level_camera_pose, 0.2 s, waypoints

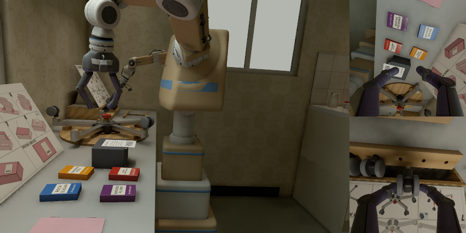R -439 220 1680, -50 87 -5, 11 0 -99, 43, tips 0 -29 145, 0 30 146. L -203 104 650, -8 98 20, -92 0 -40, 36, tips 0 26 146, 0 -26 146. Base. Camera 1125, 1 19 98, 100 -6 0
R390555670450587495511500401043t500500500i500500500 L449526412492598520408500460036t500500500i500500500 B500500500

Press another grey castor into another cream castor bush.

R391549656451586489521499402028t500532487i500453477 Lt500501500
